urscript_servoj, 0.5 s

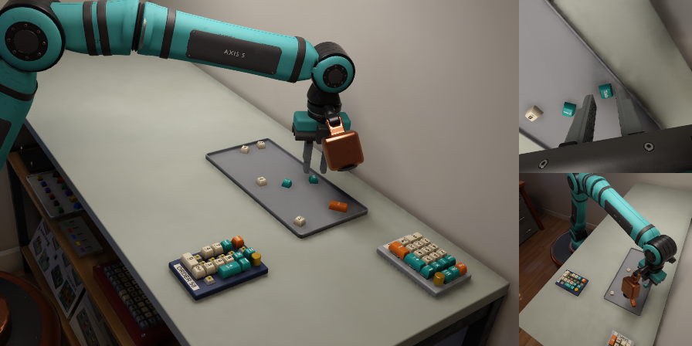R joints 21 21 79 0 80 91, 813 -290 41, 0 0 -100, 93 -37 0, 26. Camera 138 -1164 658, 45 73 -51, 87 -48 8
servoj([0.3677, 0.3643, 1.3794, -0.0001, 1.3918, 1.5860])
rq_move(195)

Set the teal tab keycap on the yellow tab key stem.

servoj([0.3679, 0.3678, 1.3996, -0.0010, 1.3690, 1.5848])
